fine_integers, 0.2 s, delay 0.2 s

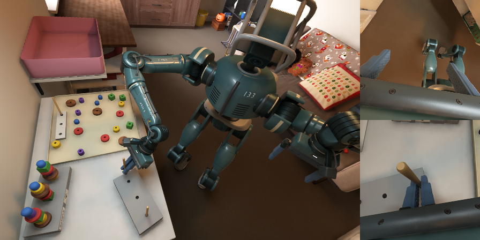R 570 -174 95, 60 -24 -76, -37 -93 0, 6. L 300 293 320, 0 0 -100, 0 -100 0, 110. Base. Camera 753 79 778, -60 -26 -76, -57 80 17
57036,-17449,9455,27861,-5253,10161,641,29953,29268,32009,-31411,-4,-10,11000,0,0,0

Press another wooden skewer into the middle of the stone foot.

56749,-8326,9284,28128,-4596,10207,0,29959,29272,31999,-31419,-3,-4,11000,-8,11,-3
